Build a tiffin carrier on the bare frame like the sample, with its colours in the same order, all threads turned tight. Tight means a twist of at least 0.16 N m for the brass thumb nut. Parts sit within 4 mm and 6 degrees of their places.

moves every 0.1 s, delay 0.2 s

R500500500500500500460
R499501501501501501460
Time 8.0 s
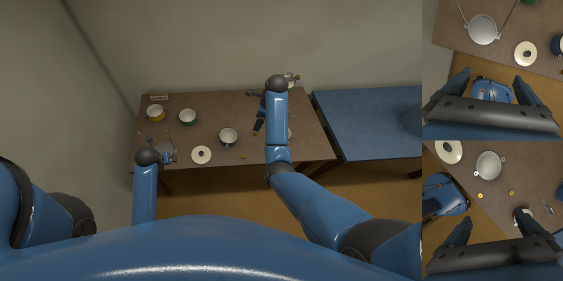C560 R554666369498600506540496592094e553635290 L442690326501595532598493516094e444650229

R498503502503503502460
R496506504505506504500
R494510505506508506500
R493511507508510508460
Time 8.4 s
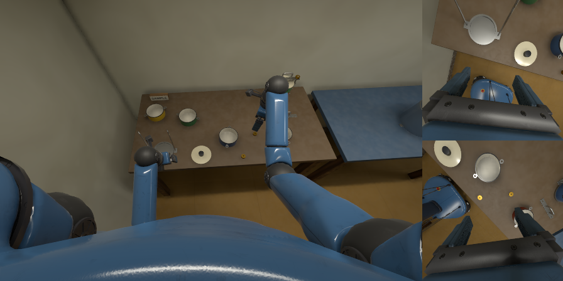C560 R553667369496600509543494590089e553636289 L442690326501595532598493516094e444650229

R492512508509511509462
R491513508509511509500
R491513508509511508500
R492512509510511508500
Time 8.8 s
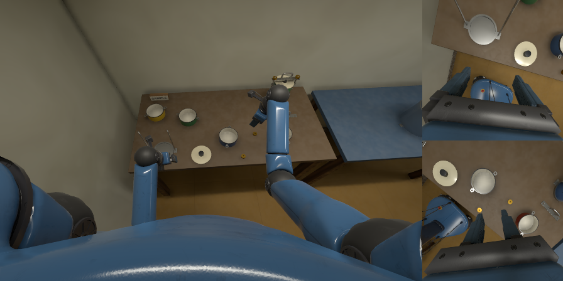C560 R549673373486597522557490581032e553639284 L442690327501595532598493516094e444650229

R492512509510512509500
R493512508509512509500
R493512508509511509500
R493512508510511509500
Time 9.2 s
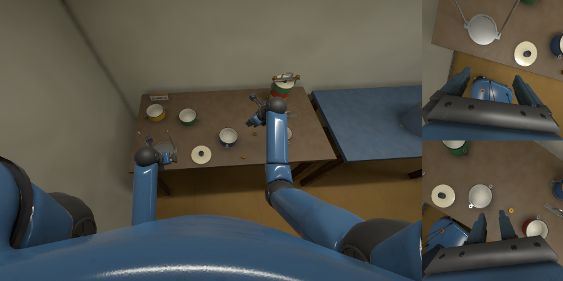C560 R546678377479590539572488568030e553643277 L442690327501595532598493516094e444650229

R493512508510511508500
R493512508510511508500
R492511509509511509500
R493512508509512509500
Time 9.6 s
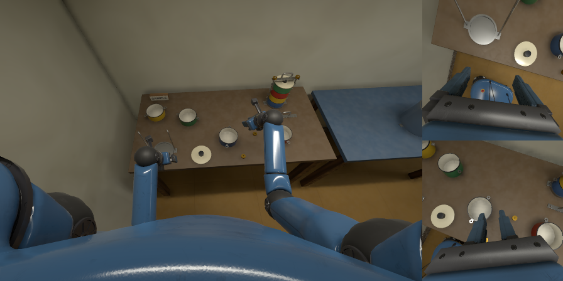C560 R543684381476580555584489553030e553646270 L442690327501595532598493516094e444650229

R493511509510512508500
R494511507509511508500
R495509506508509508500
R496508505507507506500
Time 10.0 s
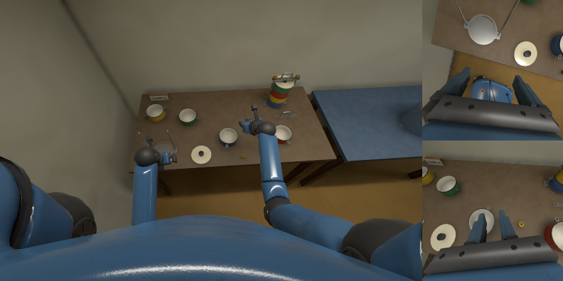C560 R540689384477568570593495535030e552648264 L442690327501595532598493516094e444650229

R497505504505506504500
R499503502
R499501500501501501500
hold
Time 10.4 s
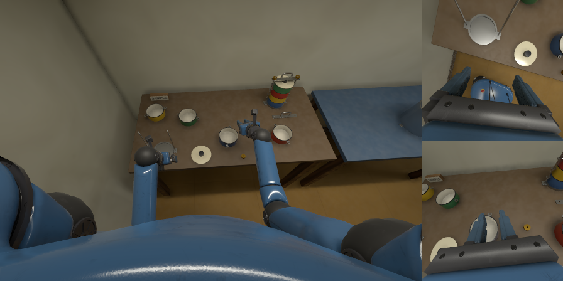C560 R538692386480560577597500525030e551648261 L442690327501595532598493516094e444650229

hold
hold
R500502500 L500502500
R500508500e500508501 L500508500e500509500
R500516500e500517500 L500516499e500517500
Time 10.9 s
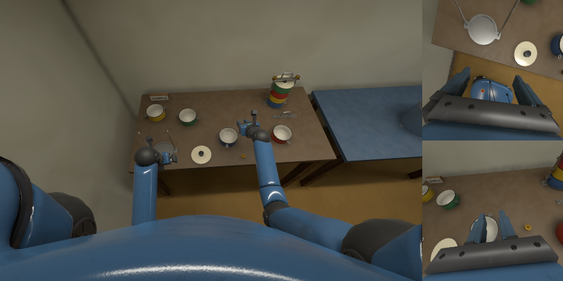C560 R538692386480559578597500525030e551649261 L442690327501595532598493516094e444650229

R500523500e500521500 L500522499e500521499
R500525500e500520501 L500525500e500520499
R500522500e500520501 L500522500e500520500
R500519500e500520500 L500519500e500520500
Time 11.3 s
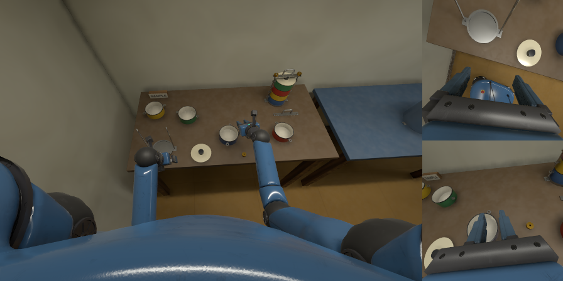C560 R538694386480559578597500525030e551647261 L442691326501595532598493516094e444649229

R500518500e500520500 L500519500e500520501
R500519500e500520500 L500520500e500520500
R500519500e500520500 L500519500e500520500
R500516500e500520500 L500515500e500520501
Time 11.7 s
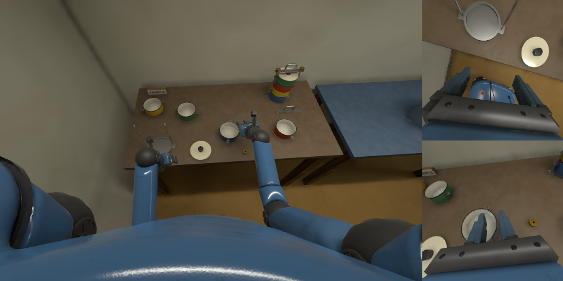C560 R538694387480559578597500525030e551647261 L442691326501595532598493516094e444649229

R500509500e500515499 L500508500e500516502
hold
L500500500
hold
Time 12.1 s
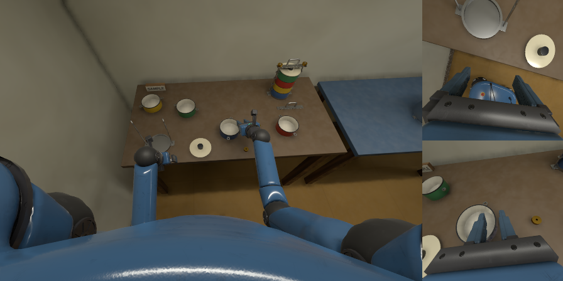C560 R538692387480559578597500525030e551648261 L442689326501595532598493516094e444650229

hold
R500501501
R500507504
R499513508
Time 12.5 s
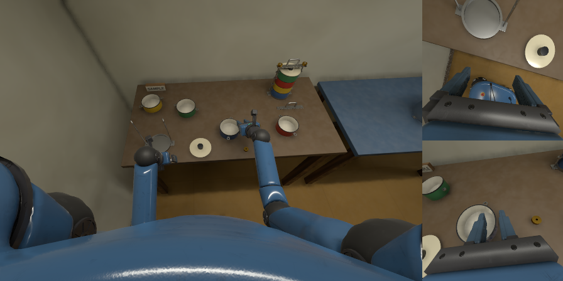C560 R538692387480559578597500525030e551649261 L442689327501595532598493516094e444650230

R498517511500500499500
R497519512
R498518510
R499515506
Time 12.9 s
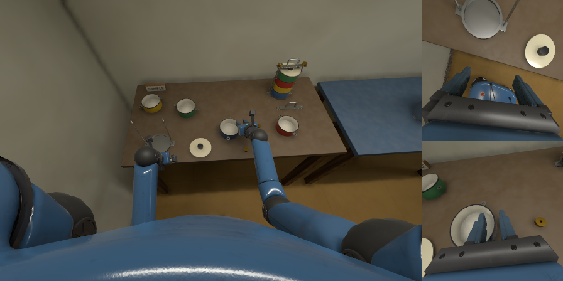C560 R537698390480560578597500525030e551647266 L442689327501595532598493516094e444650229

R499512504
R499510503
R500505502
R500502500
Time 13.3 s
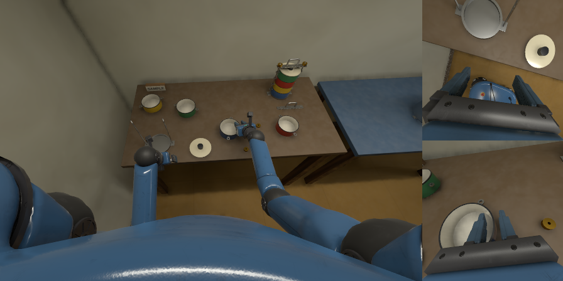C560 R537705393480560578597500525030e550645271 L442689326501595532598493516094e444650229

hold
R500500499499500500470
hold
hold
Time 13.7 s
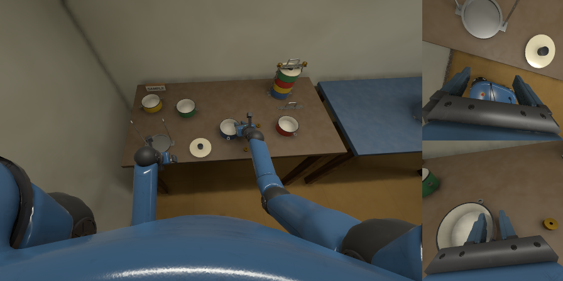C560 R537706394480560578597500525030e550645272 L442690326501595532598493516094e444650229

hold
hold
hold
hold
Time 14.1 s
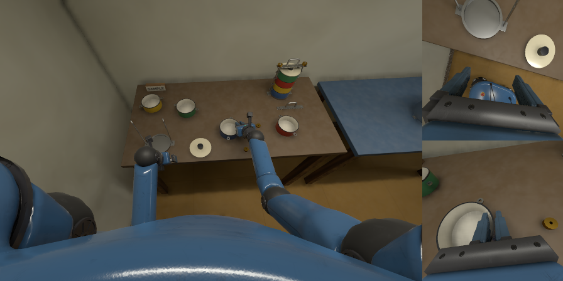C560 R537706394480560577597500525009e550645272 L442690326501595532598493516094e444650229

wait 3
R500491500
R500481500
R499476499500499500500
R498475498500496500500
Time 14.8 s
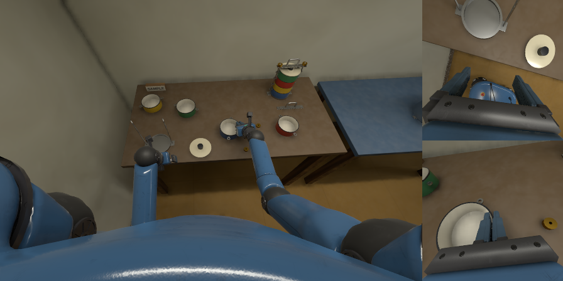C560 R537705393480560577597499525008e550645272 L442690326501595532598493516094e444650229

R496480497500491500500
R494487495500487500500
R493491493501484501500
R492493493500483501500
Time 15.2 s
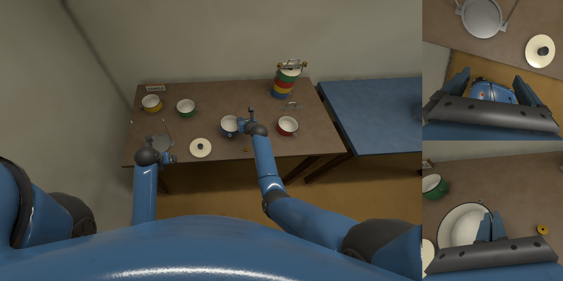C560 R536695393475561576595499532008e551646270 L442689327501595532598493516094e444650230

R491494493500482500500
R492493492500482500500
R492493491500482501500
R493494492500483501500
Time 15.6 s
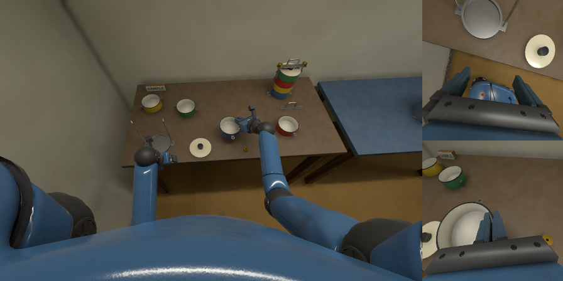C560 R532692390457560567584499555008e553645271 L442690326501595532598493516094e444650229

R493494492500483500500
R493494491500483500500
R493493491500482500500
R493493490500482500500
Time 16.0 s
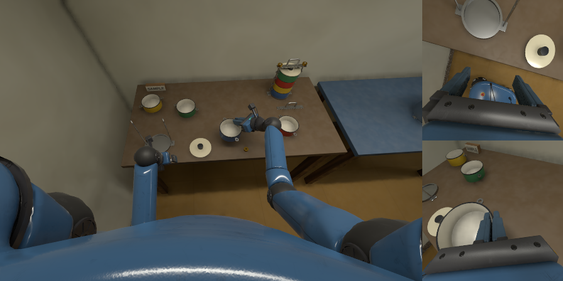C560 R529689386440560553566499575008e555643276 L442690326501595532598493516094e444650229

R494493491500483500500
R494494491500483500500
R494494491499482500500
R494494491499482500500
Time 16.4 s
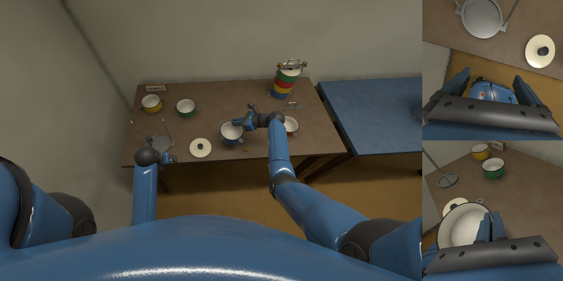C560 R526686382428560536543498590008e557640282 L442690326501595532598493516094e444650229

R495494490500483500500
R495494490500483500500
R495493491500484500500
R496494492499485500500
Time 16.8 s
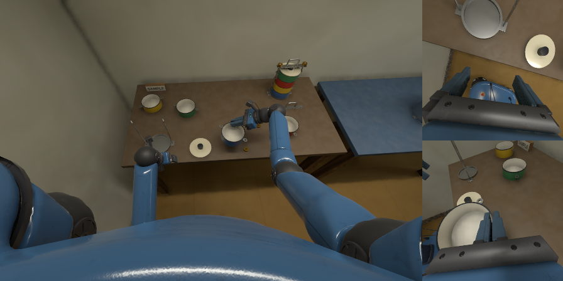C560 R523684378422560515517498598008e558634291 L442690326501595532598493516094e444650229

R497496494499489500500
R499497496500493500500
hold
R500498499
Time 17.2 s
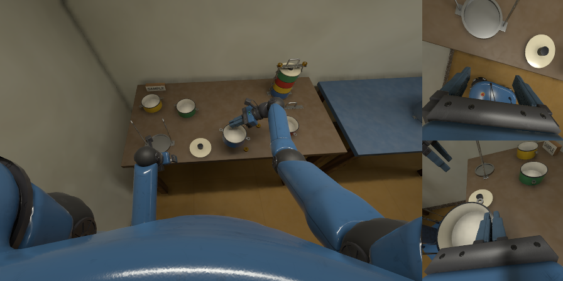C560 R521682374420560497496499600008e559627299 L442690326501595532598493516094e444650229

R500499499499500500500
hold
hold
hold
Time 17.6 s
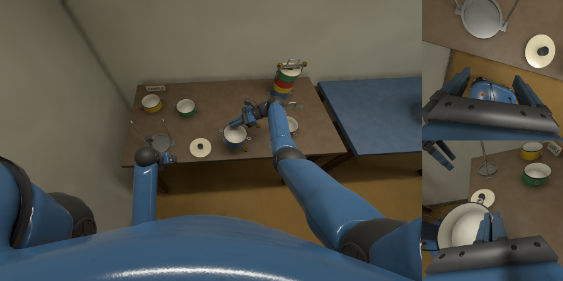C560 R521682374420560495493499600008e559627300 L442690326501595532598493516094e444650229

B503501503
R500499500 B507504508
B512506513
B517509517
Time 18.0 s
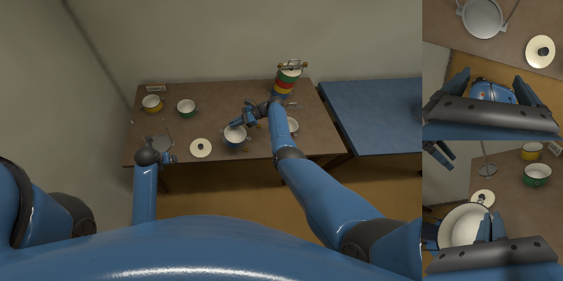C560 R521681374420560495493499600008e559627300 L442689327501595532598493516094e444650230

B522511522
B526513527
B529515530
B531517533
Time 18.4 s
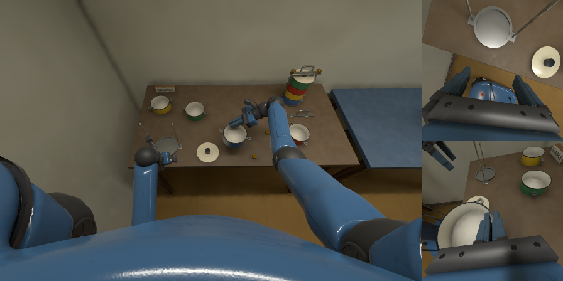C560 R521681374420560495493499600008e560627298 L442689327501595532598493516094e444650229

B532518535
B534518537
B535518537
B535519537
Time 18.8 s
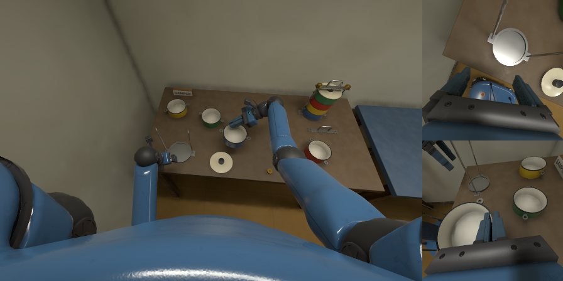C560 R521681374420560495493499600008e560626297 L442689326501595532598493516094e445650228

B534519536
B533517535
B531516533
B527515530
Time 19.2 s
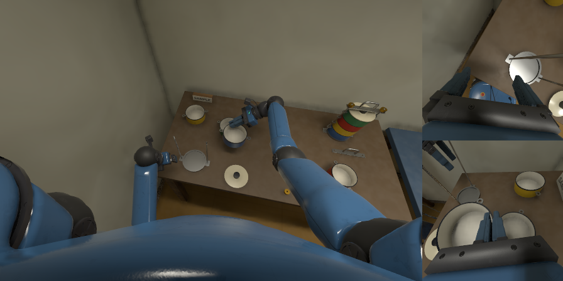C560 R521682374420560495493499600008e560626297 L442690326501595532598493516094e445650228

B524513526
B520510521
B516508517
B511505512
